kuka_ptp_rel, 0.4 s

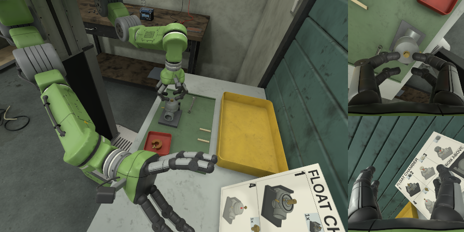R joints 25 -32 93 24 123 -31 37, 671 -357 293, 99 -1 11, 9 -59 -80, 126, tips 18 -74 147, 18 74 147, -18 74 147, -18 -74 147. L joints -23 -29 86 51 128 137 -170, 433 48 121, 1 0 -100, -78 -63 0, 22, tips 18 19 131, 18 -19 131, -18 -19 131, -18 19 131. Torso joints 737. Base. Camera 657 -460 591, -26 64 -72, 90 43 7

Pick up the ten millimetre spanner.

R: PTP_REL {A1 1.99, A2 2.78, A3 -3.55, A4 0.66, A5 -2.71, A6 -15.29, A7 1.98}
R: GRIP(112.7)
R: SET_thumb({thumb_x 0.0, thumb_y 10.8, thumb_z 0.0})
R: SET_index({index_x 0.0, index_y -10.7, index_z 0.0})
R: SET_middle({middle_x 0.0, middle_y -10.7, middle_z 0.0})
R: SET_ring({ring_x 0.0, ring_y 10.7, ring_z 0.0})
L: PTP_REL {A1 0.20, A2 -0.04, A3 3.20, A4 -0.80, A5 -3.51, A6 4.76, A7 2.95}
L: GRIP(22.5)
SET_torso({t1 -2.0})
